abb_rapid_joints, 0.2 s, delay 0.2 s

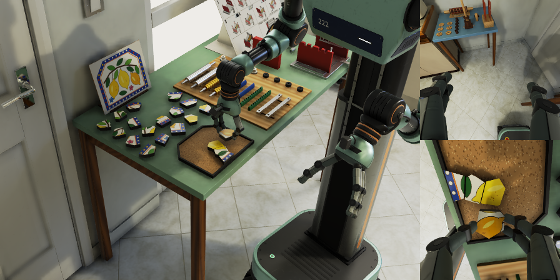R joints -28 16 118 14 -89 94, 263 -291 54, 0 0 -100, 5 -100 0, 42, tips 0 -30 145, 12 30 146, -12 29 146. L joints -11 6 140 3 -83 89, 470 250 298, 71 1 -70, -6 -100 -7, 126, tips 0 75 145, 12 -74 147, -12 -74 147. Torso joints 859. Base. Camera 1242 687 1130, -53 -57 -63, -75 67 2
T_ROB_R: MoveAbsJ [-28.5,15.8,118.3,13.9,-88.8,94.4], vmax, fine, tool0;
T_ROB_R: g_MoveTo 42.1;
T_ROB_R: Set_thumb [0.0,-29.6,145.2];
T_ROB_R: Set_index [11.5,30.5,146.2];
T_ROB_R: Set_middle [-11.5,28.8,146.5];
T_ROB_L: MoveAbsJ [-11.1,5.9,139.9,2.8,-83.3,89.0], vmax, fine, tool0;
T_ROB_L: g_MoveTo 126.1;
T_ROB_L: Set_thumb [0.0,75.1,145.4];
T_ROB_L: Set_index [11.5,-74.1,146.5];
T_ROB_L: Set_middle [-11.5,-74.1,146.5];
Set_torso [859.2];
Set_base [0.0,0.0,0.0];

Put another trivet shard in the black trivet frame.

T_ROB_R: MoveAbsJ [-28.6,15.3,118.2,13.5,-88.7,94.2], vmax, fine, tool0;
T_ROB_R: g_MoveTo 27.5;
T_ROB_R: Set_thumb [0.0,-19.1,142.8];
T_ROB_R: Set_index [11.5,22.5,144.7];
T_ROB_R: Set_middle [-11.5,20.5,145.0];
T_ROB_L: MoveAbsJ [-11.1,6.0,139.9,2.9,-83.2,89.0], vmax, fine, tool0;
